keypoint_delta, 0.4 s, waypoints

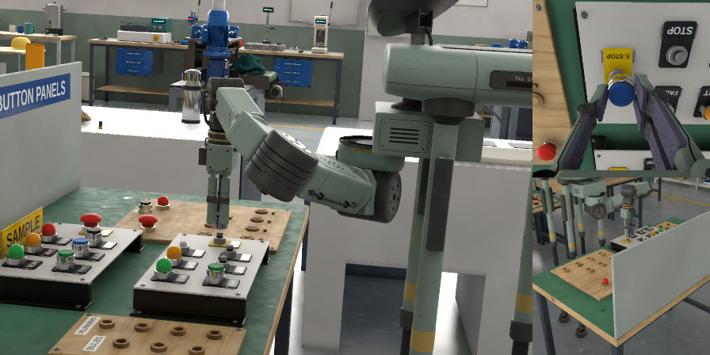R -73 425 1670, 0 100 1, -12 1 -99, 31. Base. Camera 532, 1 20 98, 100 -6 0

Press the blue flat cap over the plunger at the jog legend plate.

R512492377497501468504500530 B500500500
